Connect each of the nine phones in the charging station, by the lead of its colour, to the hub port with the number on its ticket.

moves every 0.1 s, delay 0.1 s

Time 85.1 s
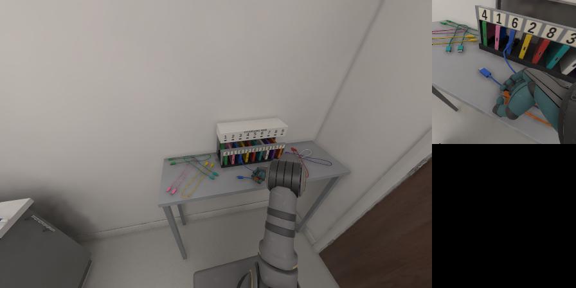C536 R554658381450583476479515596011t514524590i515559605m506536562e547574314

hold
R499500500
R497501501
R496501505
R495501510
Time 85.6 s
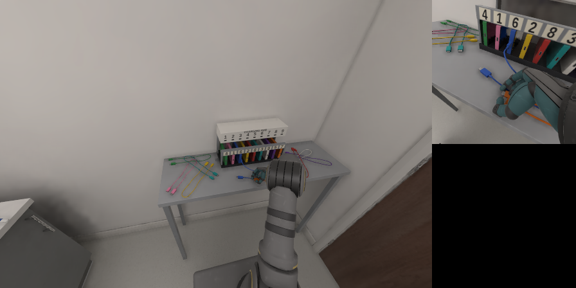C536 R554658381450583476479515596011t514524590i515559605m506536562e546574314

R496500514e496508508
R496500516
R499500516
R503500513
R510500508i500501500
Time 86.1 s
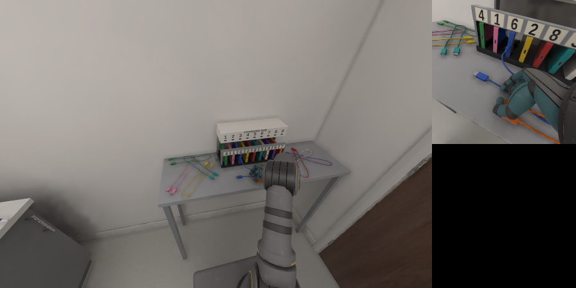C536 R552658387450583475478516596011t514524590i515559605m506536562e546578317

R516500503
R521500499
R523500497
R522500495
R519500494
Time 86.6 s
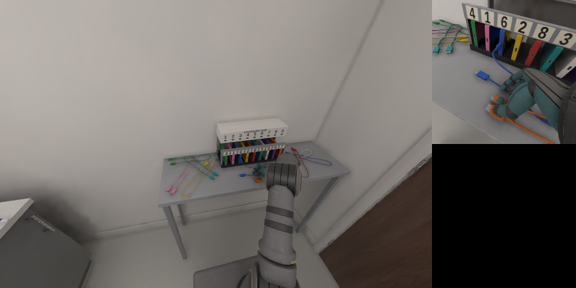C536 R560658388450583476478515596012t514524590i515560605m506536562e550581318

R514500493
R509500493
R504500495
Ri499501500
hold
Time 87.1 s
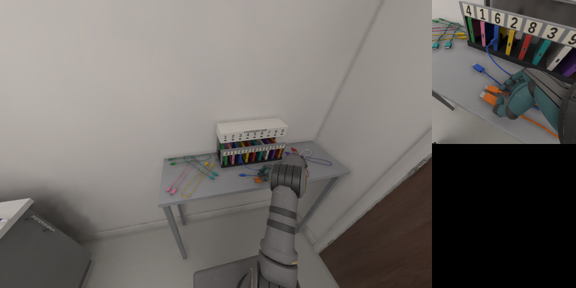C536 R564658385450583476479515596012t514524590i515560605m506536562e552581318

hold
R500500499i499502500
R498500498
R495500497
R490500496
R487500496i499501500
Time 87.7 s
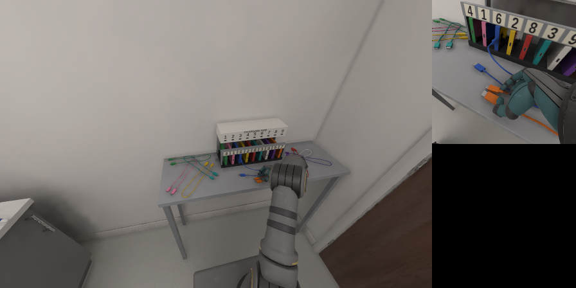C536 R563658384450583476479515597012t514524590i514561605m506536562e551580317

R485500495
R486500495
R486500494i499502500
R485501494
R486499494
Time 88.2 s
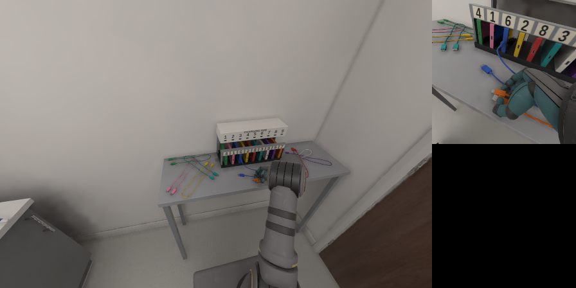C536 R557658382450583476479515597013t514524590i513562604m506536562e548576315

R491492497
R497485499i499501500
R501485501i499501500
hold
hold
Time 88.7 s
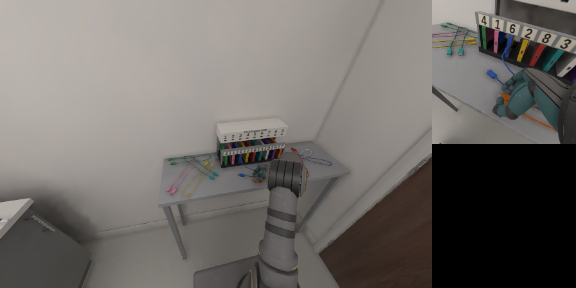C536 R555654381450583476479515596014t514524590i512564604m506536562e546573313

hold
R502497502502498500500t500499500i500510498
R503493504504496500500i501508489
R505490506506494501500i501503487
R505489507506494502500i501497489
R506488507507493502500i501492495
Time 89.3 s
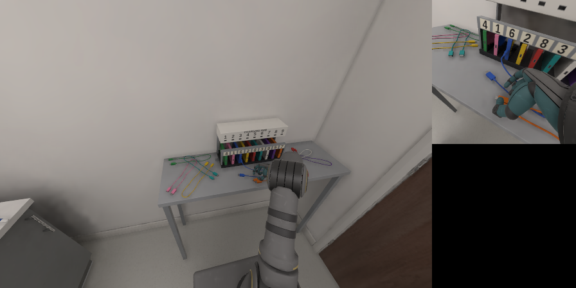C536 R556651382451584477474511596017t514523590i513569594m506536562e548574313

R505488508507493502500i501491499
R505489507507494501500t500499500i501496500
R504491506505495501500t500502499i500499499
R503494504504497501500t499498500i500498500
Rt500501500i500495500
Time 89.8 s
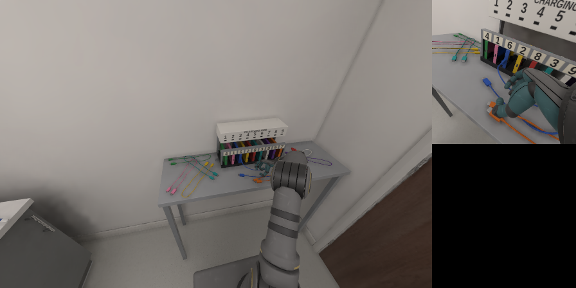C536 R558647385451585481465501594013t514523590i514561591m506536562e551576314

hold
Rt500499500i500499500
Rt501504499i501496499m500500499
Rt500499500i500499500m500500501
Rt500501499i500497499m499500500
